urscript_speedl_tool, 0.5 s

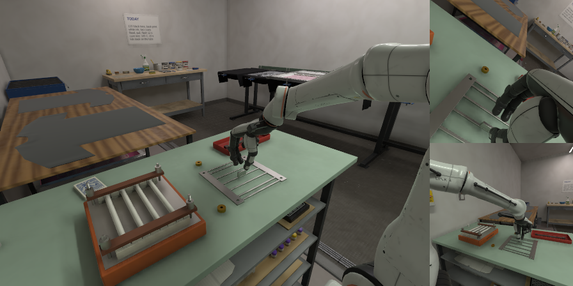R 93 408 703, -3 100 4, -58 -5 82, 22, tips 21 45 176, 34 88 178, 9 88 178, -14 57 93, -31 55 85. Base. Camera 468, -1 42 91, 100 2 0

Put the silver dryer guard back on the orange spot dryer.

speedl(in_tool([0.002, -0.001, 0.002, 0.00, 0.00, 0.00]), a=5)
rq_move(214)
set_thumb([0.000, 0.000, 0.000])
set_index([0.000, 0.000, 0.000])
set_middle([0.000, 0.000, 0.000])
set_ring([0.000, 0.000, 0.000])
set_little([0.000, 0.000, 0.000])
set_base([0.000, 0.000, 0.000])
